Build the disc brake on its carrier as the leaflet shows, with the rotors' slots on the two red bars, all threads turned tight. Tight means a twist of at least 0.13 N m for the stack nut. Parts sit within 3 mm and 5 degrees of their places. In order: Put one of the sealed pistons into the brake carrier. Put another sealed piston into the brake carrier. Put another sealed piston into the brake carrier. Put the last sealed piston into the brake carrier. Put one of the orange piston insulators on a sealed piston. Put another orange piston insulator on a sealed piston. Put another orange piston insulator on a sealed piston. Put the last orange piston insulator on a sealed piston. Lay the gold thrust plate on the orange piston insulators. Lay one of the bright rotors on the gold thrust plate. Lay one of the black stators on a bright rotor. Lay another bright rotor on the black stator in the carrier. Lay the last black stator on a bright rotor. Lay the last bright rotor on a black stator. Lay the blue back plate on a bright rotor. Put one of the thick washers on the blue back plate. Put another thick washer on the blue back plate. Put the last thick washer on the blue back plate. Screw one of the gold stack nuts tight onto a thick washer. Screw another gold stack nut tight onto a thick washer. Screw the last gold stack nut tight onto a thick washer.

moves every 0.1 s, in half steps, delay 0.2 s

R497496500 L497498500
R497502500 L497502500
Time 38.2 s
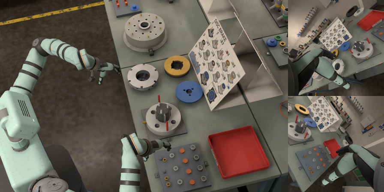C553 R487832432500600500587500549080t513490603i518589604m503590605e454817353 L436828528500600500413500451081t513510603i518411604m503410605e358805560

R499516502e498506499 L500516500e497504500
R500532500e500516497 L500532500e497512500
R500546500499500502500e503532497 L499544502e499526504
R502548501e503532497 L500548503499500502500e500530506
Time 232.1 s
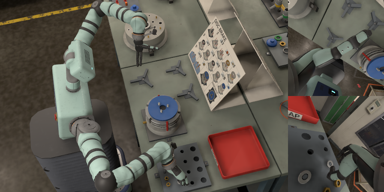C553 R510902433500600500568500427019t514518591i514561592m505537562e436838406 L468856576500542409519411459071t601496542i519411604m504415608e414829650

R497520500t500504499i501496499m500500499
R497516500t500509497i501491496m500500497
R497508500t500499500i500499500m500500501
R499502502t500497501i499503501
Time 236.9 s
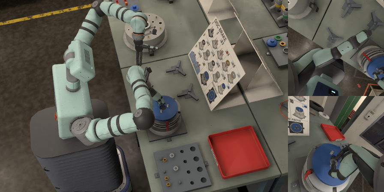C553 R490876526515598514568500427008t514524590i515553592m505537555e474820465 L468856577500541409519411459071t601496542i519411604m504415608e414829650

R500496494
R500498494
hold
hold
hold
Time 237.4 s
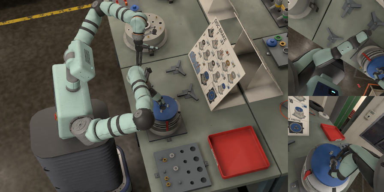C553 R490876525515598514568500427008t514524590i515553592m505537555e474820464 L468856577500541409519411459071t601496542i519411604m504415608e414829650

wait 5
R497500497504500493500
R495506496508500488500
R495512496505500491500
R497516497502500494500e503506505
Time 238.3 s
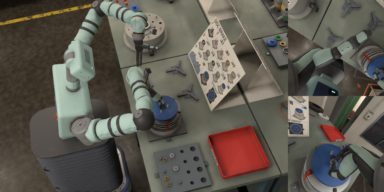C553 R490876525519597516568499427008t514524590i515553592m505537555e474820464 L468856577500541409519411459071t601496542i519411604m504415608e414829650

R497516497e502502504
R497514497e502502504
Re500500503
hold
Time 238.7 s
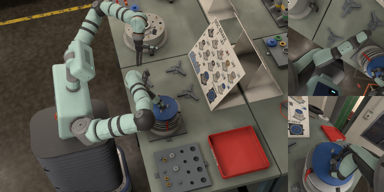C553 R490880525522596518568498427008t514524590i515553592m505537555e475821464 L468856577500541409519411459071t601496542i519411604m504415608e414829650

R500498497
hold
hold
R498498499500498500500t500502499i500497499m500501499
R498498499500496500500t500501500i500499500m500501500
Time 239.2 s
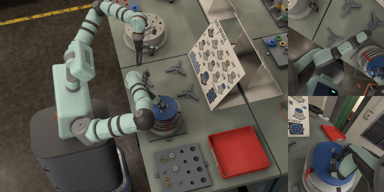C553 R490881525522596518568498427008t514524590i515553592m505537555e475820465 L468856577500541409518411459071t601496542i519411604m504415608e414829650

R497498497500496500500t500499500i500501500m500499500
R497496497500496500500t500498500m500499501
R500488497500496500500t500497500i500503500
R501478493t499494501i499507500m500500503
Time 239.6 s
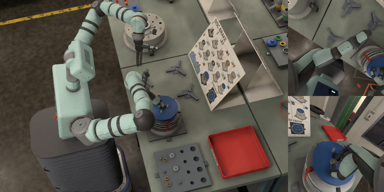C553 R490881525522596518570498429009t515524590i515554592m505537555e475820464 L468856577500541409519411459071t601496542i519411604m504415608e414829650

R503470479499500502500t499495500m500500505
R506466463m500500505
R511468441496502505500m500500504
R516472421493502508500
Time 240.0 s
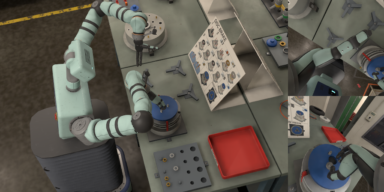C553 R491876522521596518571498430018t514518591i514560592m505536559e473818461 L468856577500541409519411459071t601496542i519411604m504415608e414829650

R520486404493502508500
R524500393492502509500m500501501
R525512392492502509500
R524524393492502509500
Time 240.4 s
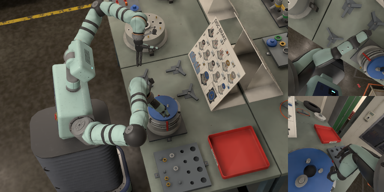C553 R495872503516598514570499429019t513517590i514561592m505536561e466817444 L468856577500541409519411459071t601496542i519411604m504415608e414829650

R523538398491502508500
R522548402491502508500
R520554404492502506500
R520556404492502506500
